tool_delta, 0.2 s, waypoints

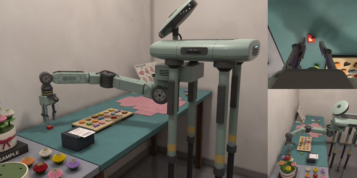R -505 468 1355, 1 100 0, 55 -1 83, 44. Base. Camera 1331, 0 22 98, 100 2 0

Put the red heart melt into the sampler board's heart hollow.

R504497512500501499500 B500500500
